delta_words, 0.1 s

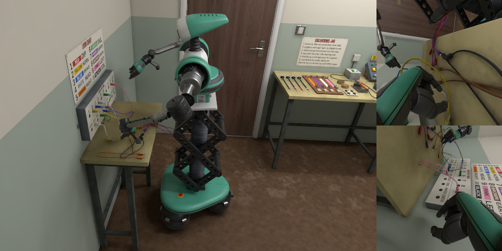R -385 789 1936, -75 66 2, -3 -1 -100, 11, tips 15 29 124, 15 65 125, 6 44 74, -10 40 66, -22 39 60. L -332 920 1360, -53 79 31, -50 0 -87, 12, tips 15 -28 124, 15 -66 125, 6 -44 74, -10 -40 66, -21 -39 59. Base. Camera 1768, 2 52 85, 100 -4 0

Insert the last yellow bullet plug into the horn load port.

R right 0 close 1t500500500i500499500m500499499r500500500l500500500 L left 1 down 5 away 1 close 1t500499500i499500500m500500500r500500500l500500500 B500500500
